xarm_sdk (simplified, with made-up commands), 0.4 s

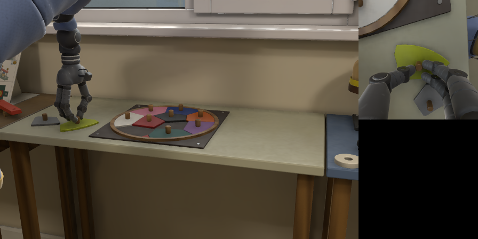R 583 146 32, 0 1 -100, -100 -8 0, 13, tips 0 -17 177, 15 18 178, -15 18 178. Base. Camera -231 -1037 455, 72 63 -31, 65 -76 -2
arm.set_servo_cartesian([583.1, 146.0, 31.8, 179.9, 0.4, -85.7])
arm.set_gripper_position(71)
arm.move_thumb(0.0, -17.4, 177.0)
arm.move_index(15.2, 17.9, 178.3)
arm.move_middle(-15.2, 17.7, 178.1)
base.move(0.0, 0.0, 0.0)

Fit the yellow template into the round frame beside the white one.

arm.set_servo_cartesian([582.5, 145.9, 27.4, 180.0, 0.6, -85.6])
arm.set_gripper_position(39)
arm.move_thumb(0.0, -15.8, 176.7)
arm.move_index(15.2, 16.5, 178.4)
arm.move_middle(-15.2, 9.9, 178.1)
